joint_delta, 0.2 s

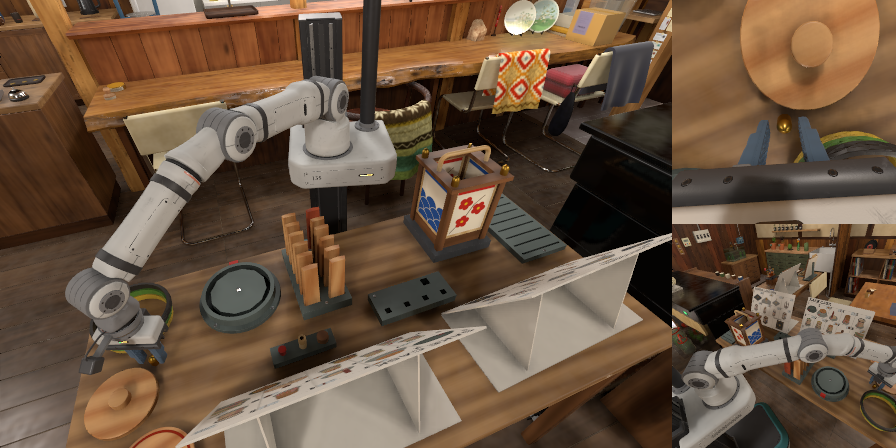R joints 34 76 40 0 64 -30, 681 -415 25, 0 0 -100, -6 -100 0, 33. Torso joints 544. Base. Camera 1044 -35 693, -74 4 -67, 7 100 -2

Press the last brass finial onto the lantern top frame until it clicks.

R501505499500496499500 B500500500
